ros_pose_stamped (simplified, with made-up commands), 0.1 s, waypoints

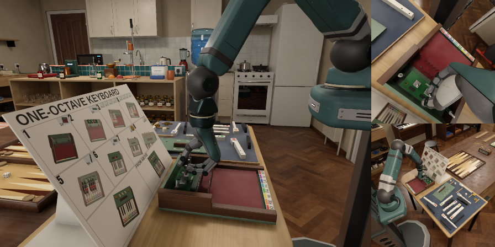R 452 319 54, 59 8 -80, -79 -11 -60, 9, tips 14 18 125, 20 41 115, 5 42 112. Base. Camera 254 828 341, 37 -89 -28, -92 -38 -1
pose: {position: {x: 0.4522, y: 0.3193, z: 0.0539}, orientation: {x: -0.714, y: 0.624, z: -0.209, w: 0.237}}
gripper: {position: 0.0086}
thumb: {thumb_x: 0.0141, thumb_y: 0.0177, thumb_z: 0.1252}
index: {index_x: 0.0201, index_y: 0.0410, index_z: 0.1147}
middle: {middle_x: 0.0050, middle_y: 0.0416, middle_z: 0.1123}
base: {forward: 0.0000, left: 0.0000, turn_left: 0.000}

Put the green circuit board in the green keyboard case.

pose: {position: {x: 0.4493, y: 0.3192, z: 0.0687}, orientation: {x: -0.715, y: 0.624, z: -0.209, w: 0.237}}
gripper: {position: 0.0088}
thumb: {thumb_x: 0.0142, thumb_y: 0.0184, thumb_z: 0.1251}
index: {index_x: 0.0201, index_y: 0.0408, index_z: 0.1145}
middle: {middle_x: 0.0050, middle_y: 0.0419, middle_z: 0.1124}
base: {forward: 0.0001, left: 0.0000, turn_left: -0.001}
